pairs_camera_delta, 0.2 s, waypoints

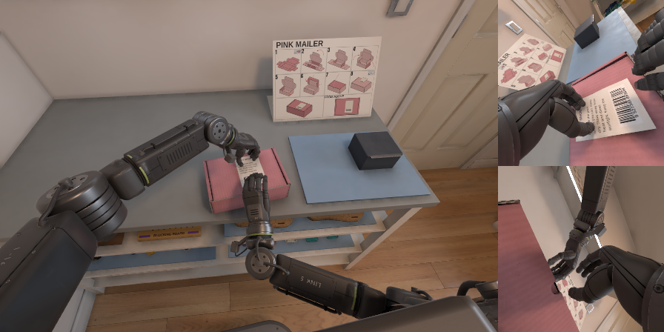R 19 51 625, 19 -51 84, -33 -84 -43, 28, tips 12 19 105, 17 59 105, 3 60 105, -10 60 102, -23 62 92. L -5 -18 709, 1 63 78, -83 44 -34, 32, tips 13 -17 105, 17 -61 105, 3 -62 105, -11 -62 102, -23 -64 92. Base. Head -11 50. Camera 622, 0 -64 -77

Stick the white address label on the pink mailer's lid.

R: position x=+18 y=+0 z=-4 rotation rx=-4.1 ry=-6.7 rz=+2.9 grip=+2 thumb thumb_x=+0 thumb_y=-1 thumb_z=+0 index index_x=+0 index_y=+1 index_z=+0 middle middle_x=+0 middle_y=+1 middle_z=+0 ring ring_x=+0 ring_y=+1 ring_z=+0 little little_x=+0 little_y=+1 little_z=+0 | L: position x=+0 y=+2 z=+2 rotation rx=-0.1 ry=+0.1 rz=-0.2 grip=-3 thumb thumb_x=+3 thumb_y=-3 thumb_z=+0 index index_x=+0 index_y=+0 index_z=+0 middle middle_x=+0 middle_y=-1 middle_z=+0 ring ring_x=+0 ring_y=+0 ring_z=+0 little little_x=+0 little_y=+0 little_z=+0 | base forward=+0 left=+1 turn_left=+0.0 | head pan=+0.7 tilt=+0.0
